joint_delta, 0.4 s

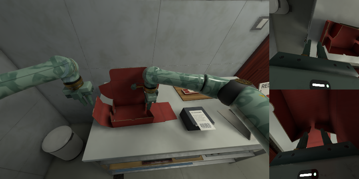R joints 91 27 -88 91 115 -106 4, 525 -111 884, 1 1 -100, 100 6 1, 43. L joints 98 47 -87 103 125 -106 92, 505 214 948, 1 -9 -100, 5 -99 9, 21. Torso joints 273. Base. Head -4 41. Camera 175 -5 1316, 75 -6 -66, -8 -100 0

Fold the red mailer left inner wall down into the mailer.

R486496496485496504488502 L323567588475435722277526 T499 B500500500
